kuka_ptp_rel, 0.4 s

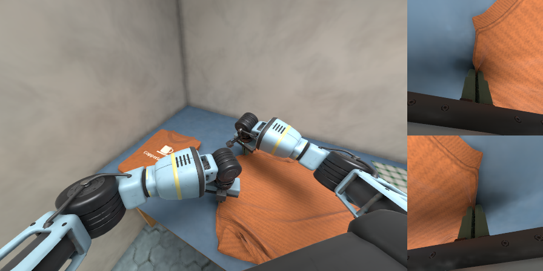R joints 83 38 -61 77 -131 95 -80, 597 -350 827, 9 -25 -96, 93 36 0, 3. L joints 95 -10 -90 78 71 -89 63, 403 -139 828, 0 0 -100, -42 -91 0, 3. Torso joints 425. Base. Head -14 40. Camera 186 -21 1343, 74 -19 -64, -25 -97 0

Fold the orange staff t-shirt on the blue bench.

R: PTP_REL {A1 3.81, A2 -8.20, A3 -2.26, A4 -10.19, A5 -2.57, A6 -0.71, A7 -0.95}
R: GRIP(5.2)
L: PTP_REL {A1 0.67, A2 4.69, A3 1.19, A4 0.31, A5 0.54, A6 0.26, A7 -4.54}
L: GRIP(5.5)
